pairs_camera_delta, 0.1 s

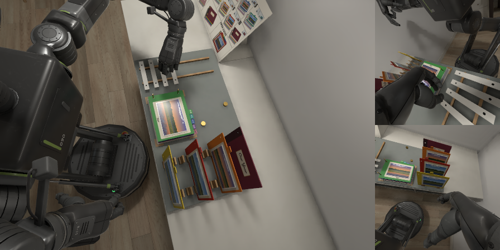R -222 168 439, -49 3 87, 85 25 46, 96, tips 15 -12 123, 23 106 124, 6 106 125, -10 40 66, -22 39 60. L -86 -233 785, -9 32 94, 32 -89 33, 13, tips 15 -33 125, 23 -61 125, 7 -61 125, -10 -40 66, -22 -39 60. Base. Camera 1592, 9 -32 -94

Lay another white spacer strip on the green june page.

R: position x=+0 y=+0 z=+0 thumb thumb_x=+0 thumb_y=+0 thumb_z=+0 middle middle_x=+0 middle_y=+0 middle_z=+0 ring ring_x=+0 ring_y=+0 ring_z=+1 little little_x=+1 little_y=+0 little_z=+0 | L: position x=-12 y=-5 z=+1 rotation rx=-0.9 ry=+3.0 rz=+9.0 grip=+1 thumb thumb_x=+0 thumb_y=-1 thumb_z=+0 index index_x=+0 index_y=+0 index_z=+0 middle middle_x=+0 middle_y=+0 middle_z=+0 ring ring_x=+0 ring_y=+0 ring_z=+0 little little_x=+0 little_y=+0 little_z=+0 | base forward=+0 left=+0 turn_left=+0.0
